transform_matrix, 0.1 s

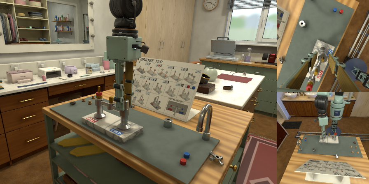R 804 -235 1011, 0 0 -100, -97 -25 0, 49. Camera 323 -681 1257, 75 59 -30, 63 -78 4
matrix: 0.254 -0.967 0.000 0.804 -0.967 -0.254 0.003 -0.235 -0.003 -0.001 -1.000 1.011; gripper: 0.049

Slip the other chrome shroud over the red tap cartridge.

matrix: 0.254 -0.967 0.000 0.804 -0.967 -0.254 0.004 -0.235 -0.003 -0.001 -1.000 1.015
